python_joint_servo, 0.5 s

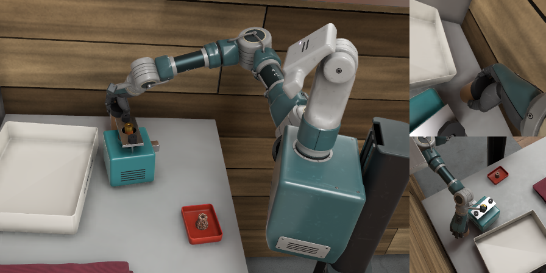R joints 111 65 -123 95 -118 61 -105, 597 -387 96, -1 2 -100, 83 -56 -2, 50, tips 15 11 125, 21 75 125, 4 76 125, -13 69 121, -28 71 109. Torso joints 623. Base. Camera 183 781 953, 9 -80 -59, -98 -19 11
arm.servo_j([1.938, 1.128, -2.140, 1.660, -2.058, 1.065, -1.840])
arm.gripper.move(0.050)
arm.move_thumb(0.015, 0.011, 0.125)
arm.move_index(0.021, 0.075, 0.125)
arm.move_middle(0.004, 0.076, 0.125)
arm.move_ring(-0.013, 0.069, 0.121)
arm.move_little(-0.028, 0.071, 0.109)
torso.move(0.623)
base.move(0.000, 0.000, 0.000)

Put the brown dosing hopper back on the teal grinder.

arm.servo_j([2.126, 1.139, -2.055, 1.706, -1.905, 1.254, -2.025])
arm.gripper.move(0.034)
arm.move_thumb(0.016, 0.033, 0.121)
arm.move_index(0.021, 0.061, 0.122)
arm.move_middle(0.004, 0.068, 0.123)
arm.move_ring(-0.013, 0.067, 0.121)
arm.move_little(-0.028, 0.072, 0.109)
